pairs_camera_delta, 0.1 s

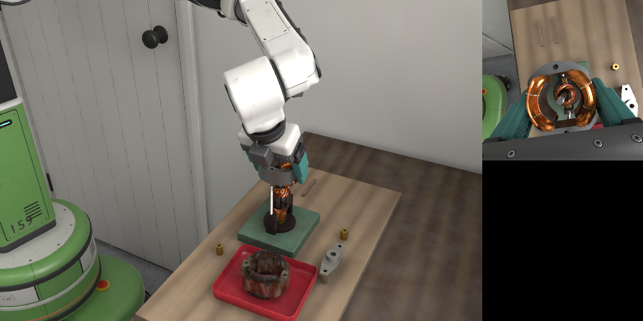R 72 14 913, 25 53 81, 87 25 -43, 76. Camera 677, -3 -84 -54

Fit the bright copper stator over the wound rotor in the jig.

position x=+0 y=+1 z=+0 rotation rx=+0.1 ry=+0.0 rz=+0.0 grip=-10
